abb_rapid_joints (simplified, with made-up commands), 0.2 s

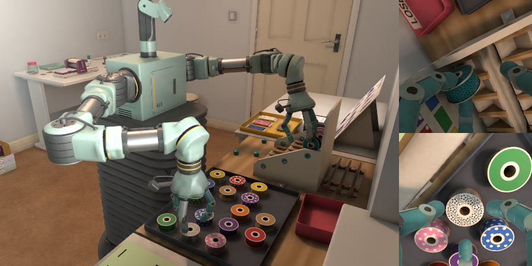R joints 84 62 -84 105 123 -111 -27, 466 -356 61, 0 0 -100, -29 96 0, 56, tips 0 -36 147, 32 18 147, -31 18 146. L joints 97 26 -86 88 109 -95 95, 627 89 178, 38 -13 -92, -93 -9 -37, 46, tips 0 53 147, 18 -9 148, -18 -10 148. Torso joints 229. Base. Camera 862 -910 594, -51 77 -39, 83 55 1
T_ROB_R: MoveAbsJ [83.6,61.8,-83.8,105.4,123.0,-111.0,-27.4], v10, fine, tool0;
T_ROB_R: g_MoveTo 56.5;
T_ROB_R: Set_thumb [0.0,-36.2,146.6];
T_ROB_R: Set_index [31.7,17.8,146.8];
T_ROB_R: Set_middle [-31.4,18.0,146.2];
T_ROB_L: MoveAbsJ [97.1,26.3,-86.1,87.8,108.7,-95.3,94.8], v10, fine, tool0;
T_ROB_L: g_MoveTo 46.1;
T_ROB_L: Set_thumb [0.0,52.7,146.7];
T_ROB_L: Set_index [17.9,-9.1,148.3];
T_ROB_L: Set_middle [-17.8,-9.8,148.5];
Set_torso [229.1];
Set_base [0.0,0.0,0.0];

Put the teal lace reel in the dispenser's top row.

T_ROB_R: MoveAbsJ [81.0,61.5,-83.5,104.9,120.2,-108.8,-28.7], v80, fine, tool0;
T_ROB_R: g_MoveTo 56.3;
T_ROB_R: Set_index [31.1,18.0,146.8];
T_ROB_R: Set_middle [-31.6,18.1,146.1];
T_ROB_L: MoveAbsJ [95.9,26.5,-86.3,88.3,107.2,-94.4,94.8], v50, fine, tool0;
T_ROB_L: g_MoveTo 31.4;
T_ROB_L: Set_thumb [0.0,52.6,146.7];
T_ROB_L: Set_index [10.6,-7.0,145.4];
T_ROB_L: Set_middle [-9.4,-8.9,145.9];
Set_base [0.0,0.1,0.0];
